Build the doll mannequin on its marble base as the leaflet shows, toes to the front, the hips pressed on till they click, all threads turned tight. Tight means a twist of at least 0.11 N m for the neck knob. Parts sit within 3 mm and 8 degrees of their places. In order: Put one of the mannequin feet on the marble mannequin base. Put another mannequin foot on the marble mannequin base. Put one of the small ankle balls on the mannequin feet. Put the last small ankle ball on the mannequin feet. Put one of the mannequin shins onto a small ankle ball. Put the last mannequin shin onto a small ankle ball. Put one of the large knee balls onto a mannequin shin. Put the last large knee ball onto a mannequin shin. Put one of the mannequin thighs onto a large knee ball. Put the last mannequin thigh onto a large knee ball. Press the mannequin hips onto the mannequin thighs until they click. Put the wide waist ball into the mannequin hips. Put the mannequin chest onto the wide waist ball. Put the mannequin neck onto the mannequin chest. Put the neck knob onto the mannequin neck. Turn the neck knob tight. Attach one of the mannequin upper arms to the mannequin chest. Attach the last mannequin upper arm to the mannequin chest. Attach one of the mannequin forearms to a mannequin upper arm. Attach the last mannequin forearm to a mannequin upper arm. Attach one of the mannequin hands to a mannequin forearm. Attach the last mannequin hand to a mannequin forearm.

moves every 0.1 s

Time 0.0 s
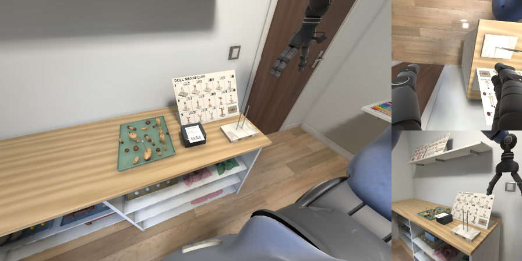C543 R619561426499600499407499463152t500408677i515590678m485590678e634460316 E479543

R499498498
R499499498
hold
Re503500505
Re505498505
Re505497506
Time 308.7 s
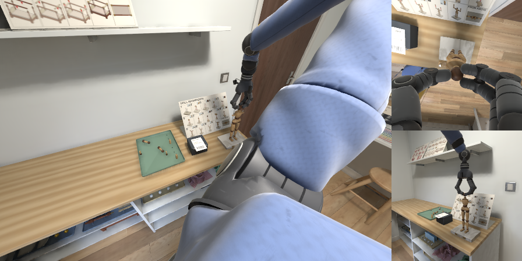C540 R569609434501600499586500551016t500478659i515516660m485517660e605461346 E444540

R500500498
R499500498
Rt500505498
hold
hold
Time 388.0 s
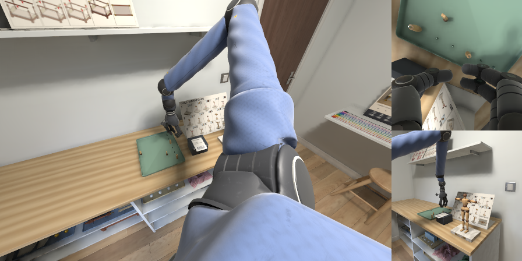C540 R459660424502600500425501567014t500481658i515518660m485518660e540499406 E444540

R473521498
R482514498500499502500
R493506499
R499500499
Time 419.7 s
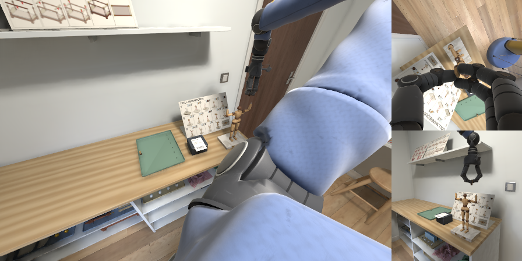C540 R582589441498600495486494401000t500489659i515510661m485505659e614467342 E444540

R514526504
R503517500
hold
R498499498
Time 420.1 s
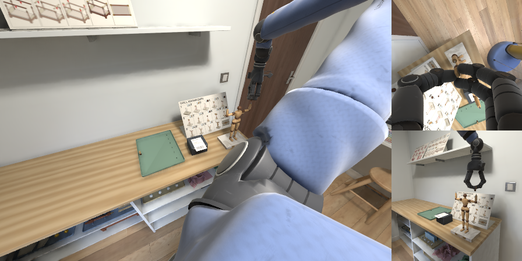C540 R586597442499600495487495401000t500489659i515510661m485505659e615470344 E444540

hold
R499499499
hold
hold
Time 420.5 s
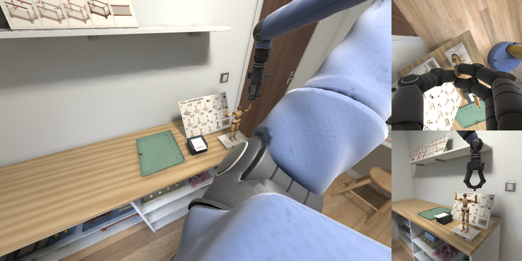C540 R585597442500600495487495401000t500489659i515510661m485505659e615470344 E444540

R499499499
hold
hold
R505502501500497503500
R510505503501495505500t500501499i500495497
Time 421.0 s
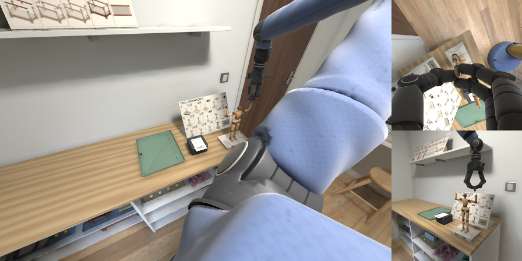C540 R585597442499600495488495401000t500489659i515510661m485505659e616470345 E444540

R508506502501497504500
R502505500
R499504498
R499502498
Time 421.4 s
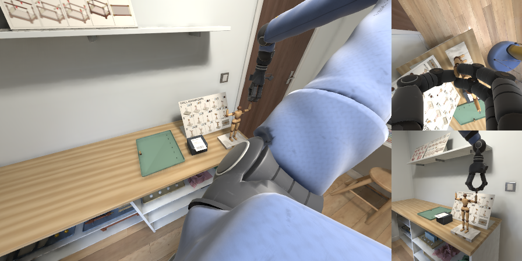C540 R588601443495600495492495400000t500488659i515510660m485505659e618473344 E444540

R499501498
R500501499
R500502499
hold
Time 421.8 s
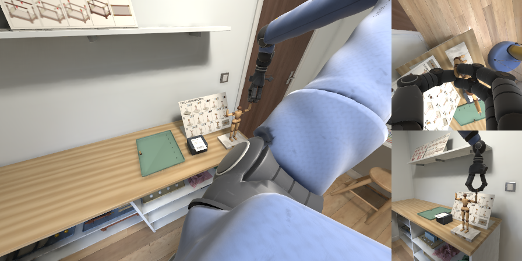C540 R588602443495600495492495400000t500488659i515509660m485505659e619473345 E444540

R499500499
hold
hold
R500498498
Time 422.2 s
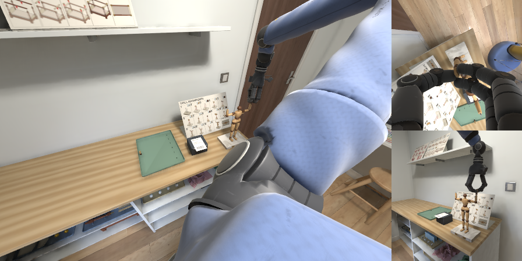C540 R588602443495600495492495400000t500488659i515509660m485505659e619474345 E444540

hold
hold
hold
R500498498
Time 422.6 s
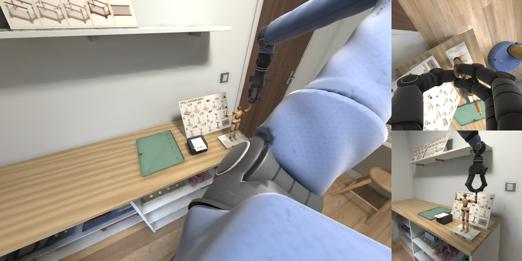C540 R588602443495600495492495400000t500488659i515509660m485505659e619473345 E444540

hold
hold
hold
R499501498501501501500
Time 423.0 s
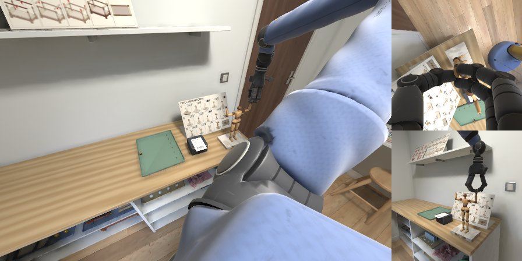C540 R588602443495600495492495400000t500488659i515509660m485505659e619473344 E444540

R499503498501501502500i500498499
Rt500501500i500499500
R500500499501500500500t500499500i500501500m500501500
Rt500497500i500502500m500503500
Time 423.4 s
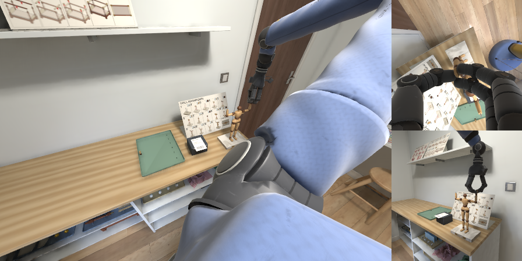C540 R587603443493600497491496400000t500488659i515509660m485505659e621475343 E444540

Rt500496500i500504500m500504500
Rt500495500i500505500m500505500
Rt500496500i500506500m500509501
Rm500508501
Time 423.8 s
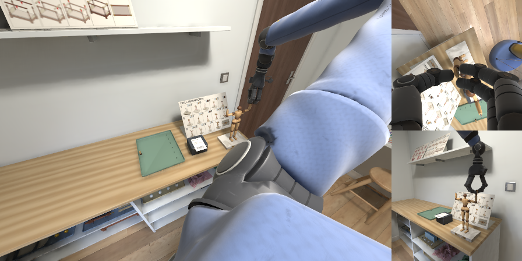C540 R588604443493600497491496400007t500483659i515514660m485511659e621475343 E444540

hold
hold
hold
hold
R498487498
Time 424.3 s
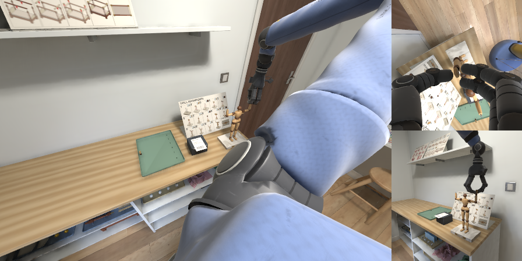C540 R588604443493600497491496400012t500482659i515517660m485516660e621475343 E444540

R494475497
R480467494500499500500
R463468490500497500500
R450482487500496500500
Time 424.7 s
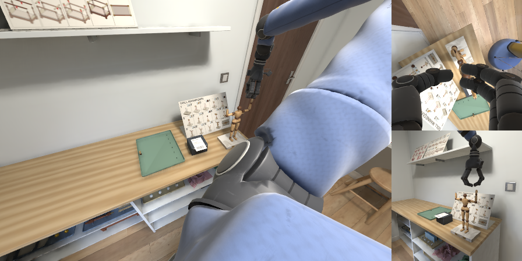C540 R579591441494600497493497400012t500482659i515517660m485517660e617469340 E444540

R443501486499495500500
R442515486499494500500
R443521486500493500500
R443523485500492500500
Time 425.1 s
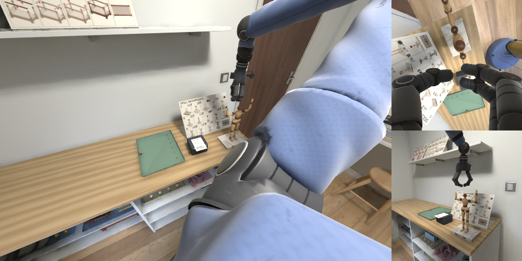C540 R554596435495600497502497400012t500482659i515517660m485517660e614471347 E444540

R444523484500492500500
R444523484501491501500
R444523485501490501500
R444523485500491500500
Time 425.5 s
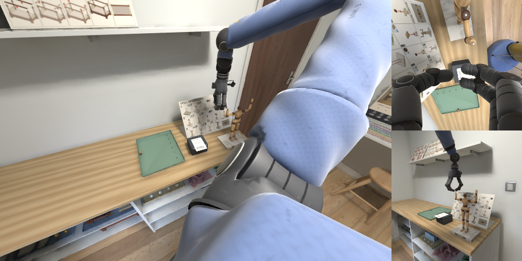C540 R529607429496600497516497401012t500482659i515517660m485517660e608477361 E444540

R444524485500491500500
R448522486501490501500
R451520486501490501500
R456517487501492501500
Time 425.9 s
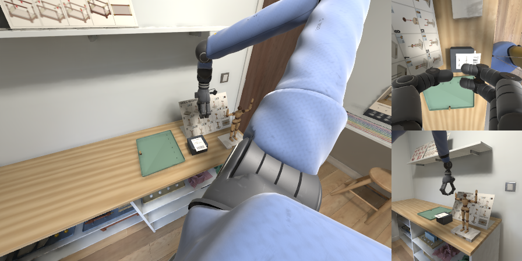C540 R506617423498600497530498405012t500482659i515517660m485517660e597485377 E444540

R461516489500493501500e480524529
R465514490500493501500e482525527
R467513490501494500500e478519524
R467513490501494500500e473511520
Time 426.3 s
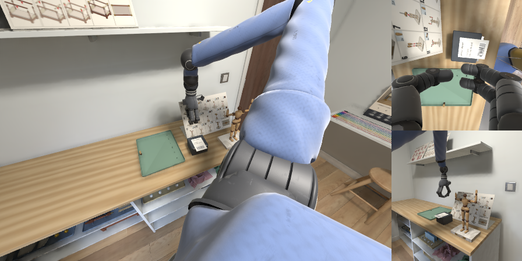C540 R490625418498600497540498408012t500482659i515517660m485517660e586493389 E444540

R467513490500494501500e471506517
R467512490500494501500e470502515
R468512491501494501500e471508516
R468513491501494501500e471511516
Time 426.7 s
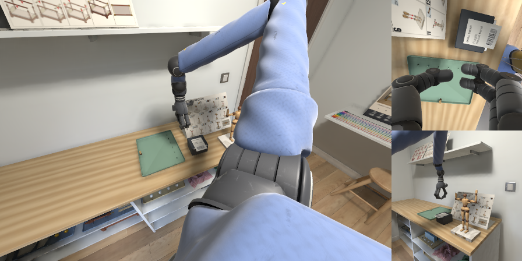C540 R475631415499600497549498413012t500482659i515517660m485517660e571494396 E444540

R468513491501494501500e468506514
R465513490501493501500
R462514489500493501500
R459516488500493501500
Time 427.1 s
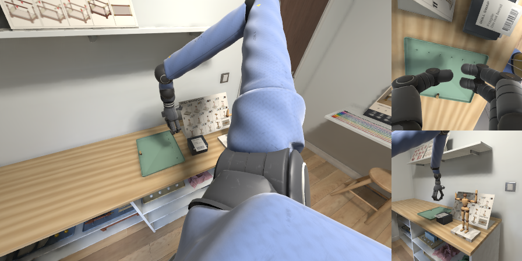C540 R460639411500600498557498418012t500482659i515517660m485517660e552493401 E444540

R455518488501493501500
R451519487501492501500
R448521486501492501500
R446522486501492501500
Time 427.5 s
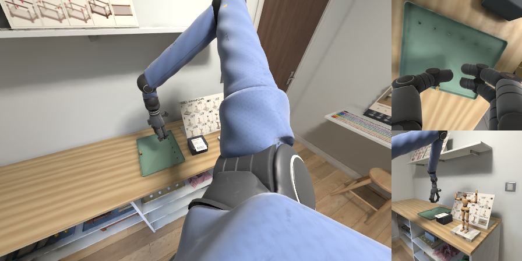C540 R439648405501600499566499425012t500482659i515517660m485517660e524493403 E444540

R445522486501492501500
R445523486501493501500
R447524486501494502500
R450525486501494502500
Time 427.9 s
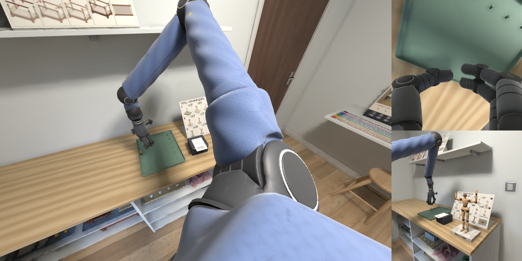C540 R415660399501600500574499433012t500482659i515517660m485517660e495498401 E444540

R461522489500496501500e463527500
R475517493500498501500e483531507
R489509498e496522508
Re499510504
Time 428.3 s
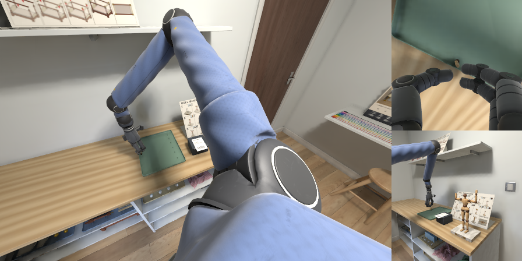C540 R403668396501600499577499436012t500482659i515517660m485517660e485508402 E444540

R500498499
R500498498
hold
R501506499
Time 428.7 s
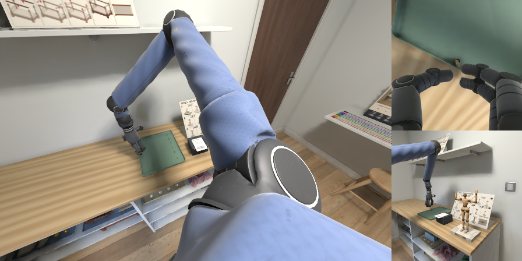C540 R402668396500600500577500436012t500482659i515517660m485517660e484508402 E444540

R502515500
R502518499
R501516499
R500510499
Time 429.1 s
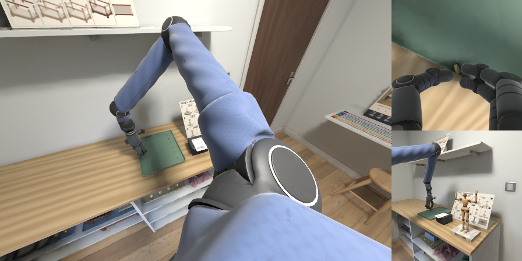C540 R403676396500600499577500436012t500482659i515517660m485517660e482513403 E444540

hold
hold
Rt500504500i500497500m500498500
Rt500506500i500495500m500495500
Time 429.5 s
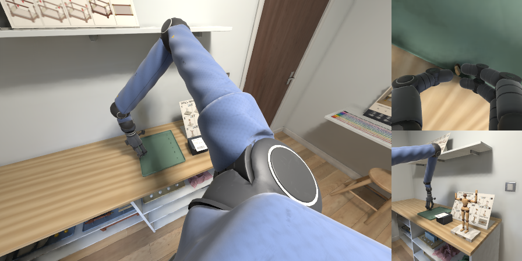C540 R403677396500600500577500436011t500483659i515516660m485516660e482513403 E444540

Rt500506500i500495500
Rt500505500i500495500m500495500
Rt500504500i500495500m500495500
Rt500504500i500495500m500495500
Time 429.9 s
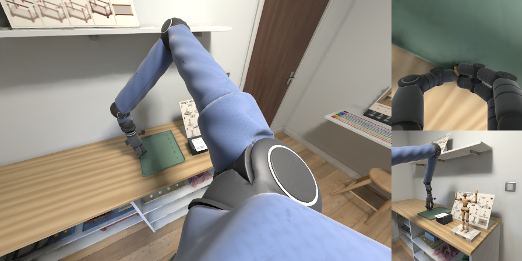C540 R403677396500600500577500436000t500489659i515511661m485510660e482513403 E444540

Rt500500499i500499499m500500499
Rt500500498i500498498m500501499
hold
Rt500503499i500496499m500498500
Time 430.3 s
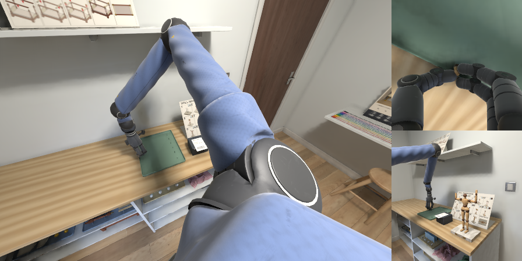C540 R403677396500600500577500436000t500489658i515510660m485509659e482513403 E444540

Rt500504499
hold
Ri500496498
R501498499
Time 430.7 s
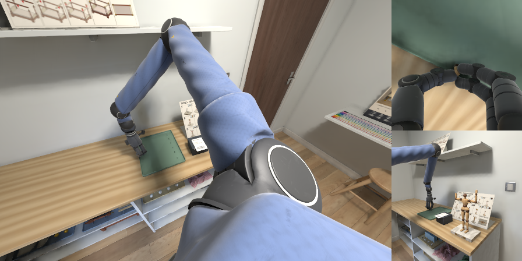C540 R403677396500600500577500436000t500489659i515511661m485507659e482513403 E444540

R506491500500501500500
R512481501
R527472504500503500500
R542467506500506500500e551485509
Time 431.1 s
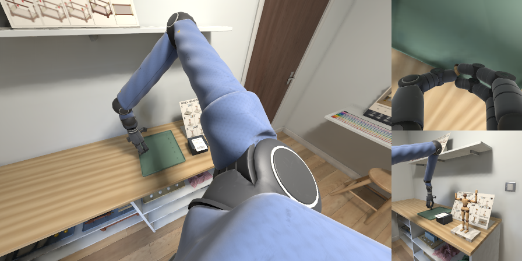C540 R410670397500600500575500434000t500489659i515511661m485507659e490508404 E444540

R551466508500508500500
R554467509500509499500
R554468510500510499500
R554469510499511499500
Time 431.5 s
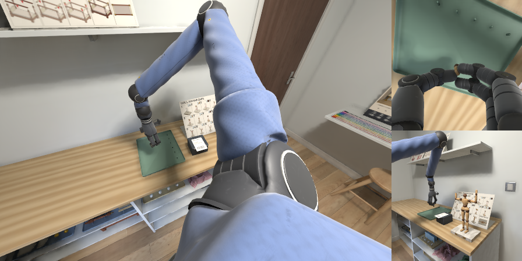C540 R432656402499600500565501424000t500489659i515511661m485507659e519501407 E444540

R554470510499511498500
R552471509500512498500e563502497
R548473508500511498500
R544476507499510498500
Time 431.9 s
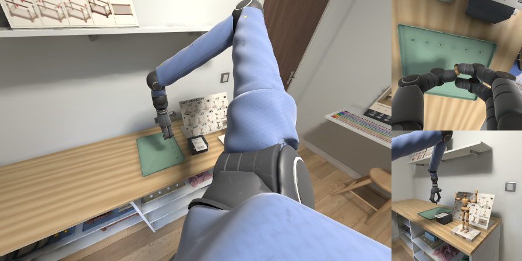C540 R454643406499600499552500414000t500489659i515511661m485507659e549501405 E444540

R540477507500510498500
R536479506500509498500
R533481506500508498500
R532482506500508498500
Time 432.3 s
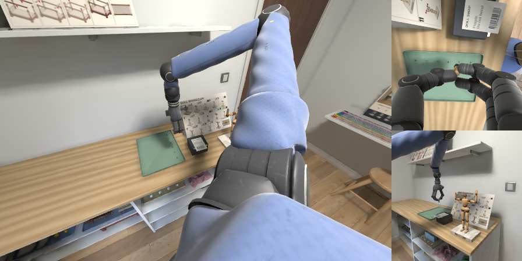C540 R470635410499600498540499408000t500489659i515511661m485507659e571506402 E444540

R530483505500508499500e536520494
R524486503500506499500e531527497
R520489502500505498500e523523498
R518490503500504498500e517517497
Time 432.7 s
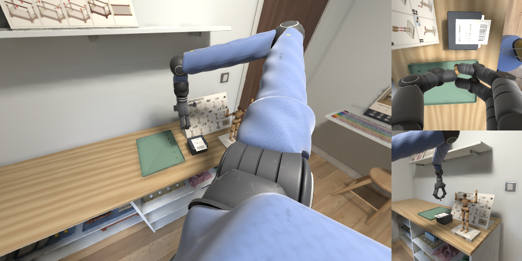C540 R481629412499600498530498405000t500489659i515511661m485507659e586517400 E444540

R517489503500504498500e517516497
R517489502500504499500e517516496
R518489502500504499500e516506493
R518488502500505499500e515494490
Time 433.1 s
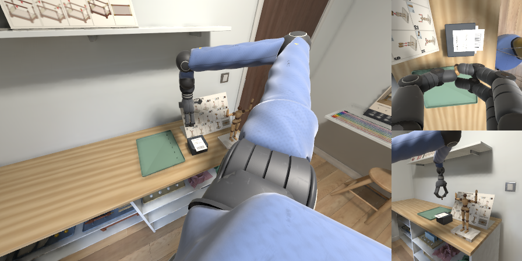C540 R489625413499600498525498403000t500489659i515511661m485507659e594523397 E444540

R518488502501505499500e513485488
R519489502501504499500e512479486
R519489502500504499500e511474484
R519488502499504499500e510470482
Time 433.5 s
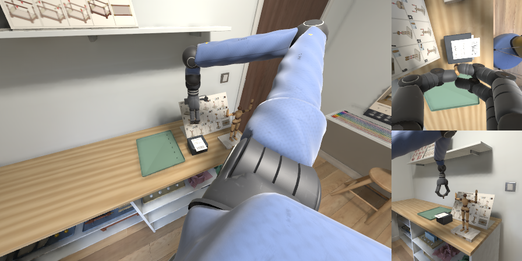C540 R497621415500600498518498402000t500489659i515511661m485507659e599513391 E444540

R519488503500504500500e509467480
R525485504500506500500e512462474
R532481505500507500500e517468471
R536478505500507500500e522477470
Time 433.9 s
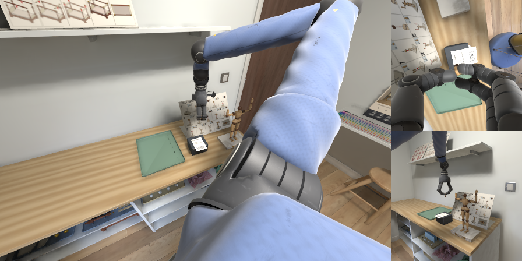C540 R508615417500600498509498400000t500489659i515511661m485507659e605497379 E444540

R542475506500508500500e524480467
R550472508500509500500e525478462
R554470509499509500500
R553470509499508499500
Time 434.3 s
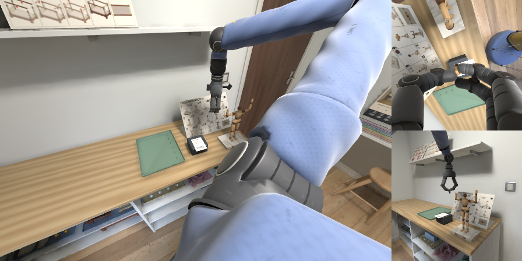C540 R529603421499600497496497400000t500489659i515511661m485507659e616487362 E444540

R544475507500506499500e509476469
R531482504500504499500e498471474
R517489502500502499500e493478485
R505495500
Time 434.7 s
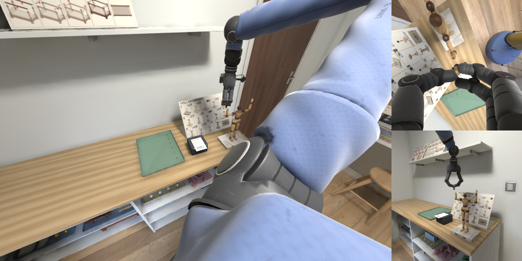C540 R543596424499600497490497401000t500489659i515511661m485507659e617476350 E444540

hold
hold
R505502501502500496500
R508505502503500494500
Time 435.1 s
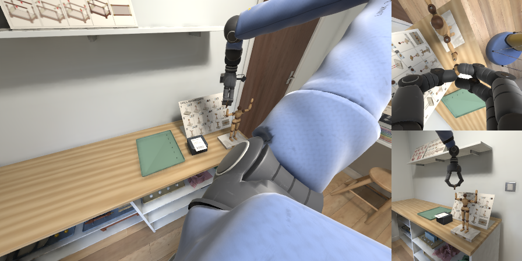C540 R544596425502600498490498401000t500489659i515511661m485507659e616475350 E444540

R505506500502500496500
R502505499
R501504499t500502499i500495497
R500503499
